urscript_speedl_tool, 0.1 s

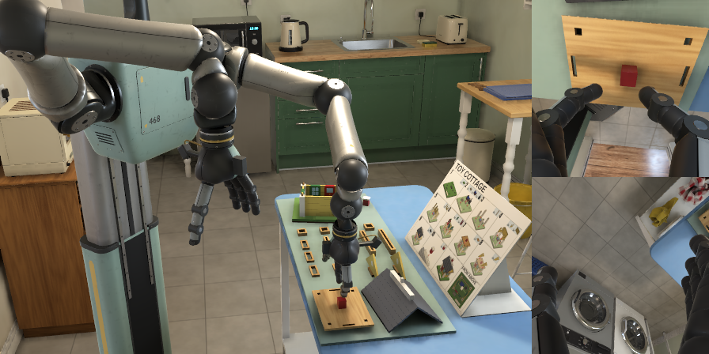R -93 481 946, 0 100 0, 57 0 82, 126, tips 0 -75 145, 23 74 147, 0 74 147, -23 74 147. L 171 832 1255, -2 100 6, 11 7 -99, 36, tips 0 28 145, 23 -100 131, 0 -26 146, -23 -102 129. Base. Camera 1722, -1 39 92, 100 3 0

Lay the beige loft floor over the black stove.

speedl(in_tool([0.000, 0.000, 0.000, 0.00, 0.00, 0.00]), a=5) # right
rq_move(0) # right
set_thumb([0.000, 0.000, 0.000]) # right
set_index([0.000, 0.000, 0.000]) # right
set_middle([0.000, 0.000, 0.000]) # right
set_ring([0.000, 0.000, 0.000]) # right
speedl(in_tool([0.004, 0.016, 0.037, -0.01, 0.04, -0.10]), a=5) # left
rq_move(182) # left
set_thumb([0.000, 0.000, 0.000]) # left
set_index([0.000, 0.000, 0.000]) # left
set_middle([0.000, 0.000, 0.000]) # left
set_ring([0.000, 0.000, 0.000]) # left
set_base([0.000, 0.000, 0.00])
